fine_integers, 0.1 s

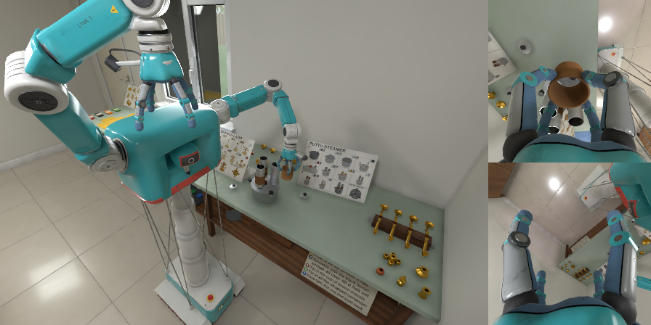R 365 -209 787, 0 0 -100, 0 100 0, 126, tips 0 -73 123, 72 0 123, 0 72 123, -72 0 123. L 377 402 306, 1 0 -100, 60 -80 0, 52, tips 0 32 123, 33 0 122, 0 -34 123, -32 0 122. Base. Camera 784 -481 970, -51 66 -55, 79 61 0
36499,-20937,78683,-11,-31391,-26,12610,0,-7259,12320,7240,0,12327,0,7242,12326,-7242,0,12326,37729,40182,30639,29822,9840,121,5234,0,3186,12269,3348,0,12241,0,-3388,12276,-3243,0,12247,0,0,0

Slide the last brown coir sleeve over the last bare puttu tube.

36473,-20915,78693,-11,-31406,-24,12610,0,-7253,12323,7235,0,12329,0,7235,12329,-7235,0,12329,34459,42304,32514,30489,7749,8,3739,0,399,10931,-462,0,10210,0,534,10135,556,0,10112,15,0,0
